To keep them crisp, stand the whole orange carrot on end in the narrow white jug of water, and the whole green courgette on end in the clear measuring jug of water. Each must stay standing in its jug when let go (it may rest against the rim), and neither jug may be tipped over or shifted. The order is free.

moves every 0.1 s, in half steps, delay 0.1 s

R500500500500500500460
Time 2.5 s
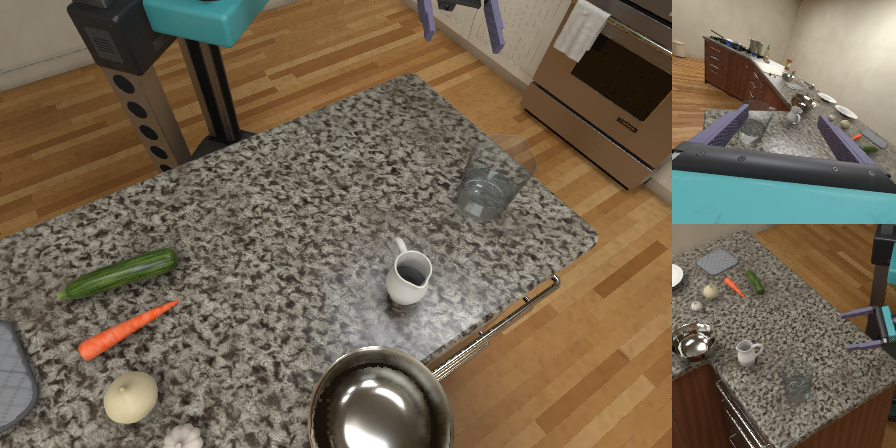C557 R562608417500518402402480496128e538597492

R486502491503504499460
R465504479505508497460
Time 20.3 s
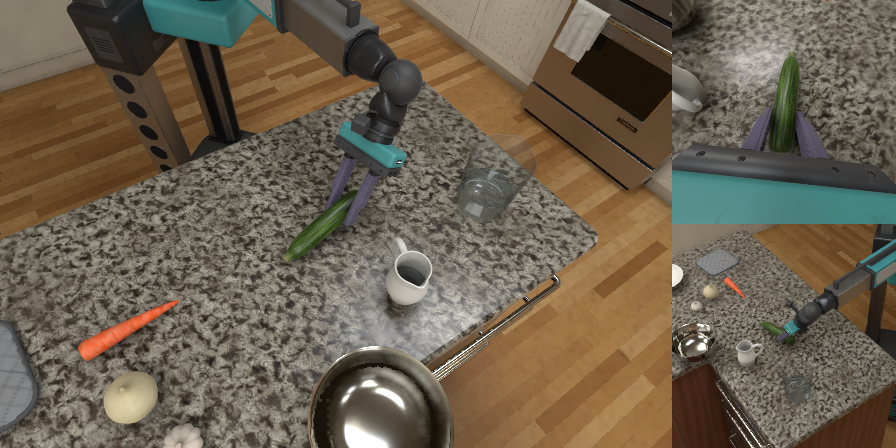C557 R504667361469585457432512573042e509606412

R503458505497498463500
R504452508499498464500
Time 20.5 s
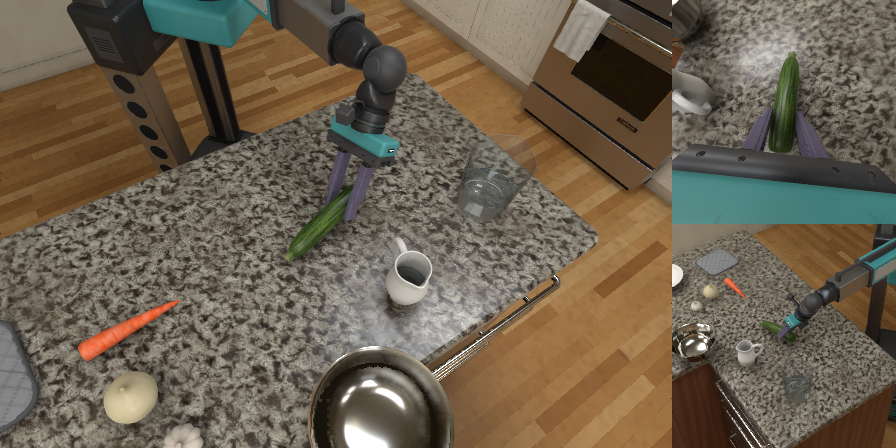C557 R504664362477587456433519572042e506604413

R508446509501498463500
R510440507505498464500
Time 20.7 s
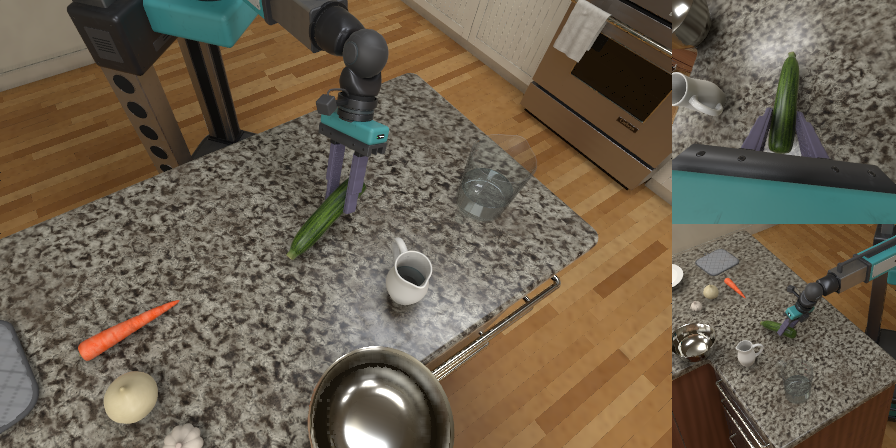C557 R505658363493589456437530571042e494596415

R514436509509498465500
R520430510511498466500
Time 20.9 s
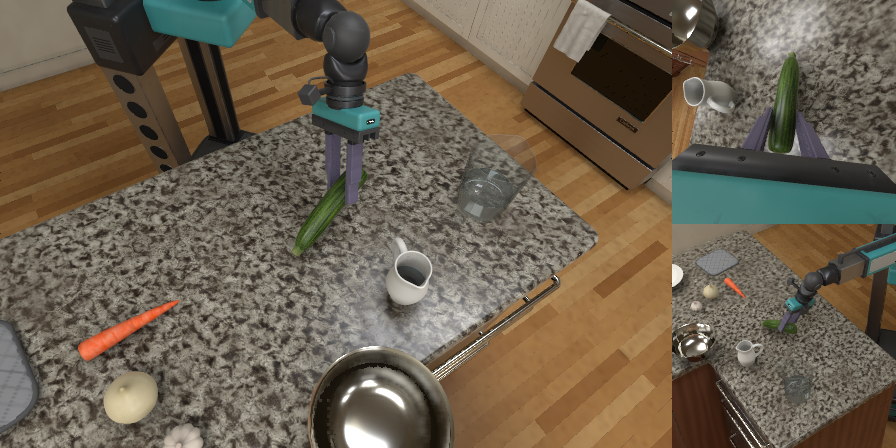C557 R506652364505591458441537572042e488589414

R526424510513498466500
R535418509515498467500
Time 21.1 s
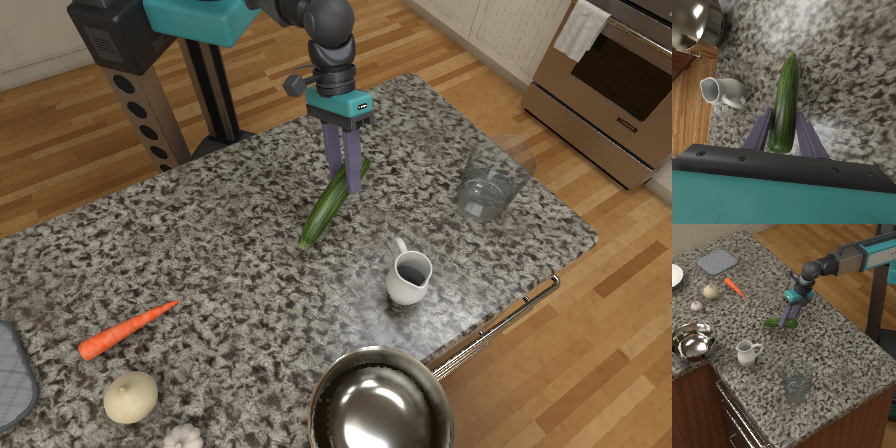C557 R509644365518591462445541573042e484583413

R545412510518498468500
R555410513522498471500
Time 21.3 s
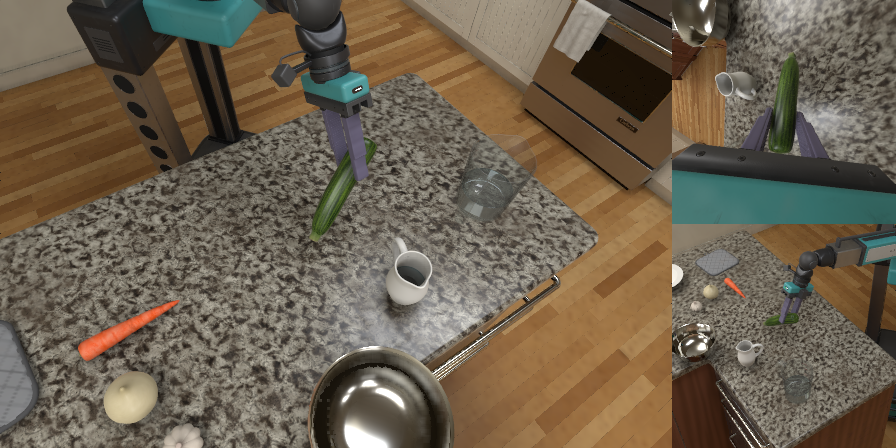C557 R513635366529590468450543575042e481575409

R565410514523498474500
R573412514522498476500
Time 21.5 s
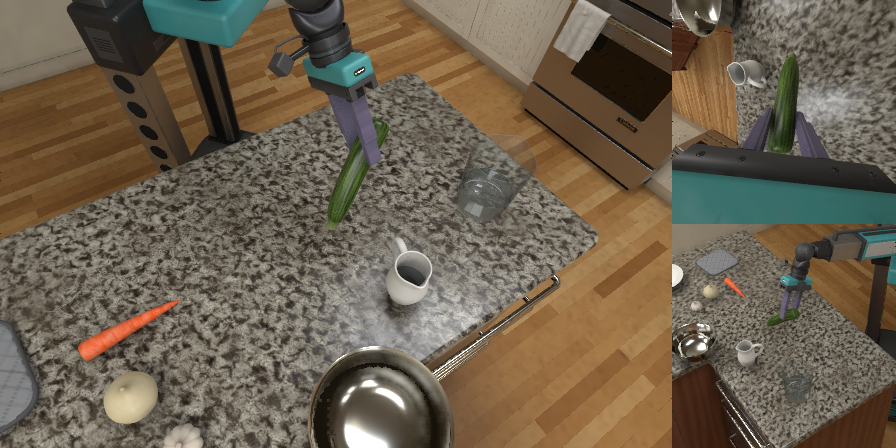C557 R519626367538589476454541579042e482568405

R579416514524498476500
R584424513525498479500
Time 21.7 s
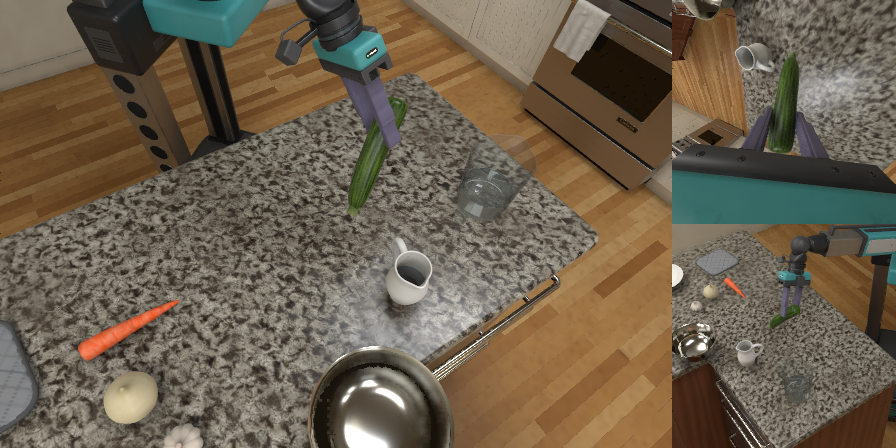C557 R527617369546587484457538582042e485561400

R590430513524498482500
R596438513526496483500
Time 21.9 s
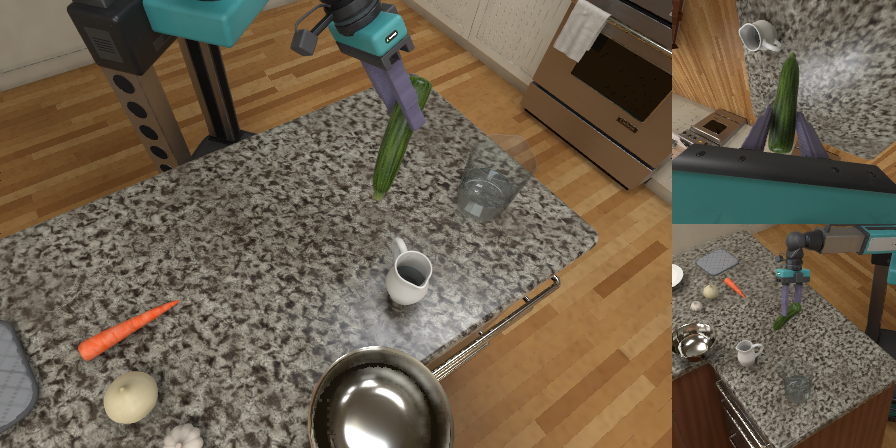C557 R536609370552585492459533585042e490556396

R599446512528496486500
R602454509528496486500
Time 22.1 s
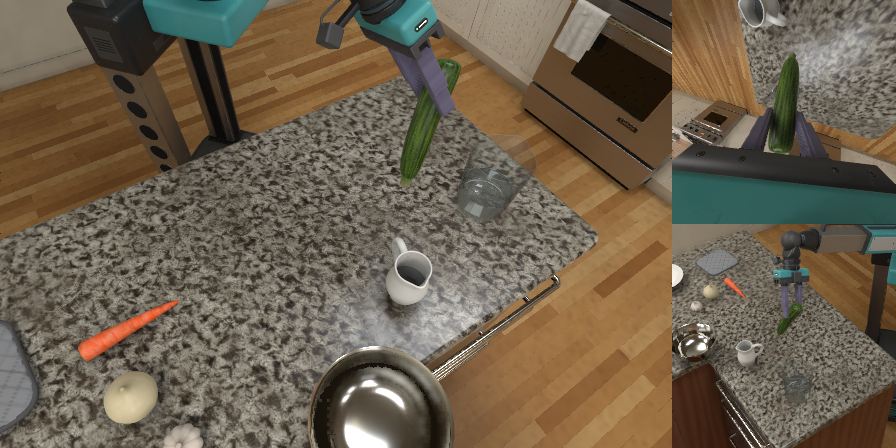C557 R544604371556583499459529587042e493554393

R606462508529496486500
R607472506533496489500
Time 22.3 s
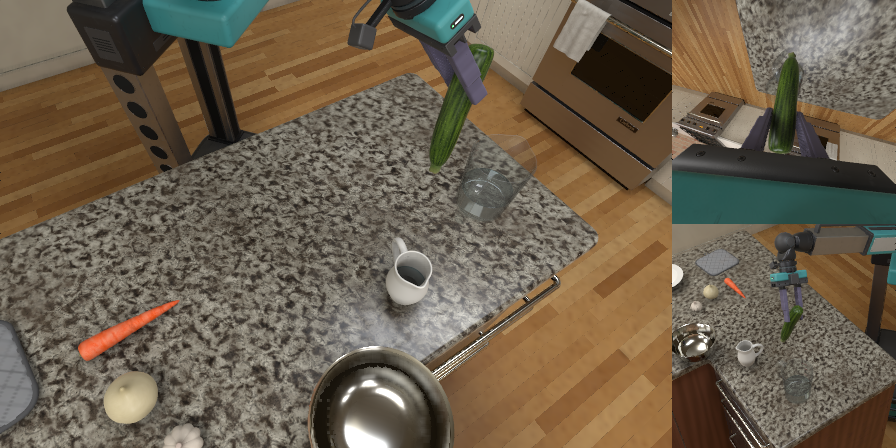C557 R557598373561579511459519589042e505551384

R603482505530496491500
R591494503525496493500
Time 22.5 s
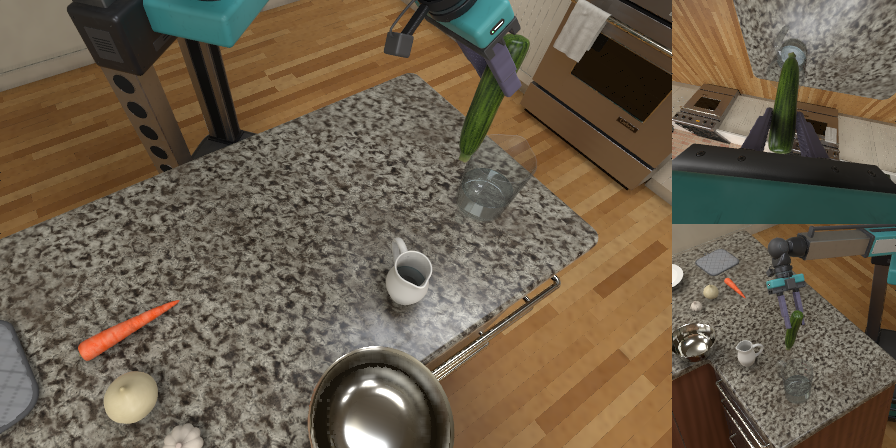C557 R569595373563575521458510590042e514551377

R574500506518498495500
R552504508509498497500
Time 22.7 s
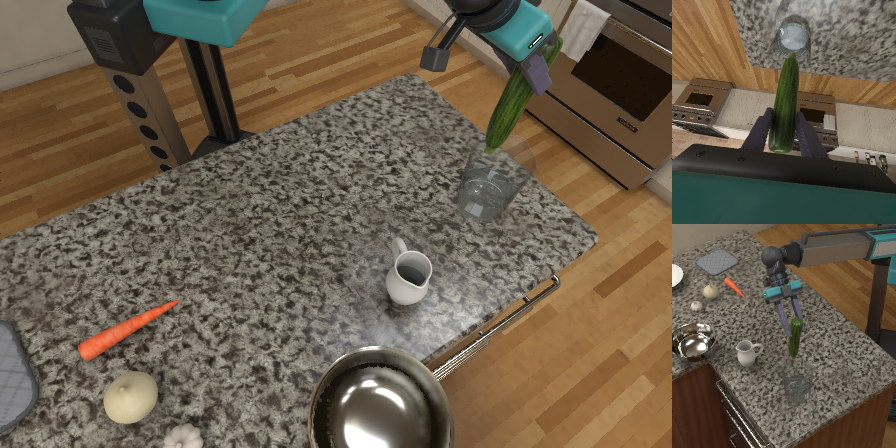C557 R578595374564571529457503590042e522553373

R531504508
R517502505501500498500
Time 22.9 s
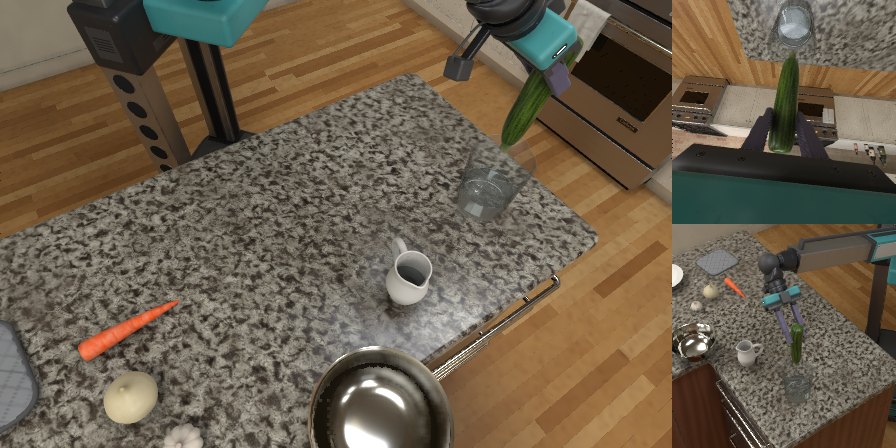C557 R582596374564570531456501590042e524553373

R508500502
hold
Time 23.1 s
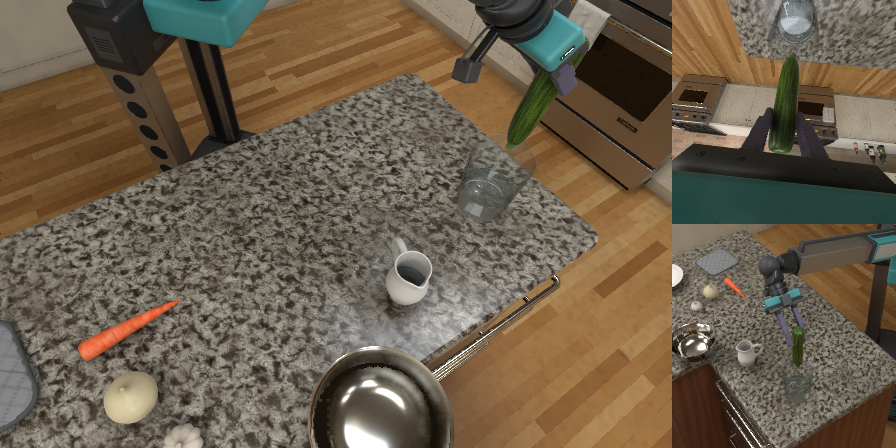C557 R585596375565569531456501590042e526554373

hold
hold
R498520499
